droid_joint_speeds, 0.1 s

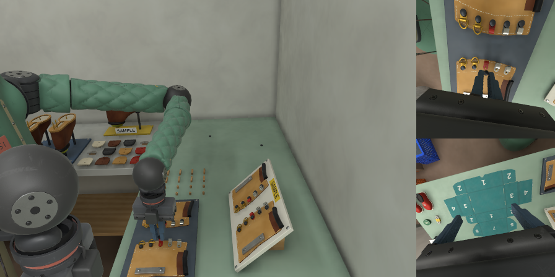R joints 6 105 1 122 106 -87 31, 548 -541 323, 0 0 -100, 0 100 0, 110. L joints 79 23 -94 119 76 -87 2, 555 -82 57, 0 0 -100, 100 -9 0, 10. Torso joints 635. Base. Camera 734 -809 707, -3 90 -43, 100 1 -4

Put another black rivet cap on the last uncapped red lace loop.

[0.00, 0.00, 0.00, 0.00, 0.00, 0.00, 0.00, 0.00, -0.05, 0.01, -0.04, -0.02, -0.07, 0.04, -0.01, 1.00, 0.000, 0.000, 0.000, 0.00]
